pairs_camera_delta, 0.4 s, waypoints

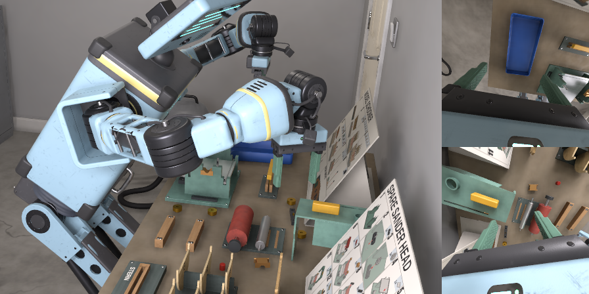R 165 71 1305, -5 93 38, -95 8 -31, 76. L 122 -176 1862, -4 92 38, -18 37 -91, 110. Base. Camera 752, 4 -92 -38

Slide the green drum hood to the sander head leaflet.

R: position x=+58 y=+22 z=-15 rotation rx=-1.6 ry=+24.8 rz=+9.5 | L: position x=+0 y=+0 z=+0
